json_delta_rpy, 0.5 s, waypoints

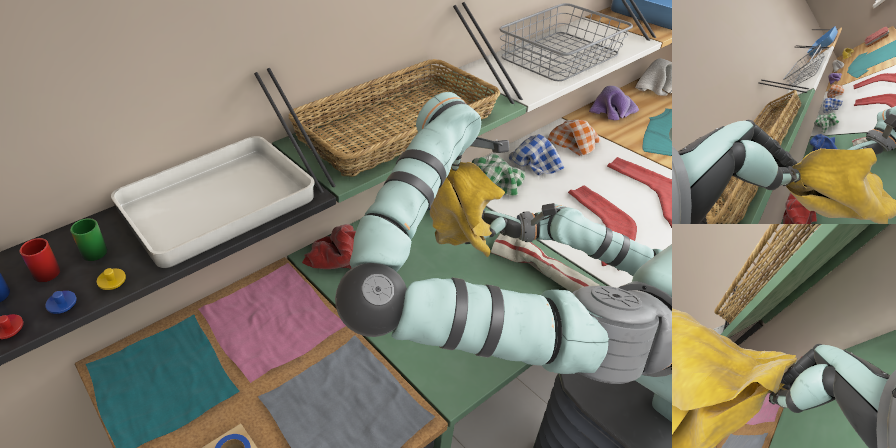R 477 37 201, 0 99 -10, 100 0 0, 0, tips 11 32 105, 16 41 105, 2 38 105. L 463 118 436, 9 -22 -97, -74 64 -21, 0, tips 12 -29 105, 16 -40 105, 5 -41 106. Base. Camera -129 776 1028, 63 -43 -65, -58 -81 -4

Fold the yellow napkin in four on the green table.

{"right": {"position": {"x": -2.3, "y": -50.9, "z": 49.9}, "rotation": {"roll": -20.2, "pitch": -0.2, "yaw": 1.4}, "grip": 0.01, "thumb": {"thumb_x": 2.9, "thumb_y": 16.4, "thumb_z": -5.9}, "index": {"index_x": 0.0, "index_y": -9.4, "index_z": -3.8}, "middle": {"middle_x": 1.1, "middle_y": -3.7, "middle_z": -2.1}}, "left": {"position": {"x": 5.0, "y": 50.7, "z": -43.0}, "rotation": {"roll": -4.2, "pitch": 8.0, "yaw": 4.7}, "thumb": {"thumb_x": 2.7, "thumb_y": -20.7, "thumb_z": -7.7}, "index": {"index_x": 0.0, "index_y": 12.6, "index_z": -5.7}, "middle": {"middle_x": -0.7, "middle_y": 7.0, "middle_z": -3.8}}, "base": {"forward": -0.1, "left": 0.0, "turn_left": 0.0}}
